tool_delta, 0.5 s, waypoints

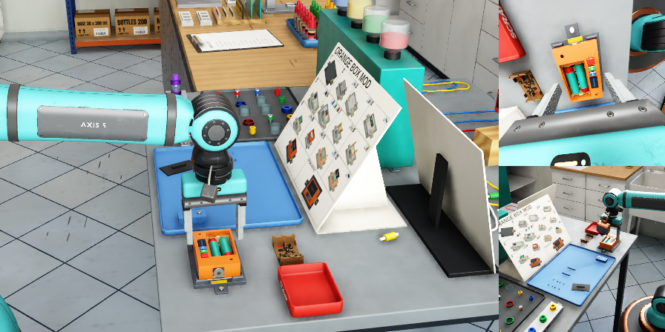R -58 691 1090, 0 100 0, -98 0 -19, 82. Camera 756, 0 45 89, 100 -1 0

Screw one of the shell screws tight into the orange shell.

R384507488500500427437
